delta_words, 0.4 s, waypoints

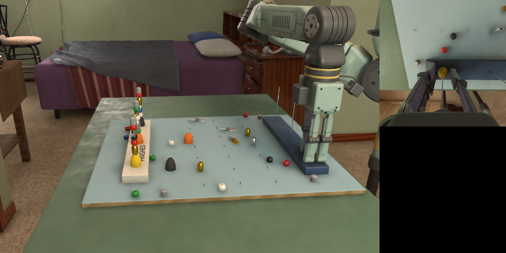R 251 305 650, 0 100 0, -9 0 100, 32. Base. Camera 355, 0 37 93, 100 0 0

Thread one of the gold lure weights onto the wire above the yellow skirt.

R left 1 up 20 close 4 B500500500
